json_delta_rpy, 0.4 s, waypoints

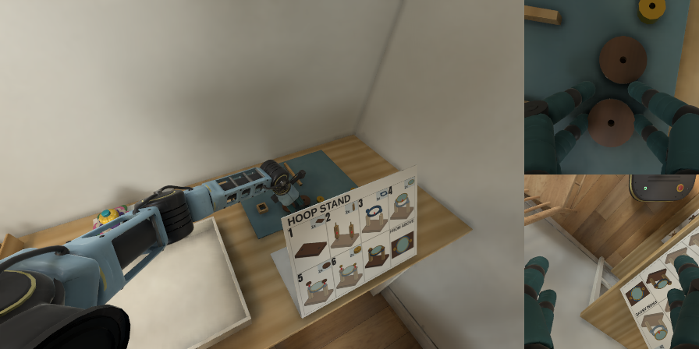R 308 -361 370, 0 0 -100, 0 100 0, 112, tips 19 -66 131, 19 66 131, -19 66 131, -19 -66 131. L 624 91 32, 34 -25 -91, -59 -81 0, 29, tips 19 23 131, 19 -23 131, -19 -29 132, -19 28 132. Base. Head 20 46. Camera 128 26 681, 65 24 -72, 34 -94 0

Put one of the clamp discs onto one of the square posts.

{"right": {"position": {"x": 0.6, "y": 0.1, "z": -0.1}, "rotation": {"roll": -0.1, "pitch": 0.0, "yaw": 0.0}}, "left": {"position": {"x": 1.1, "y": 0.1, "z": 24.5}, "rotation": {"roll": 0.0, "pitch": -0.1, "yaw": 0.0}, "grip": 0.27, "thumb": {"thumb_x": 0.0, "thumb_y": 0.9, "thumb_z": 0.2}, "index": {"index_x": 0.0, "index_y": -0.1, "index_z": 0.6}, "middle": {"middle_x": 0.0, "middle_y": 14.1, "middle_z": -3.0}, "ring": {"ring_x": 0.0, "ring_y": -14.0, "ring_z": -3.0}}, "base": {"forward": 0.0, "left": -0.1, "turn_left": 0.0}, "head": {"pan": -0.1, "tilt": 0.0}}
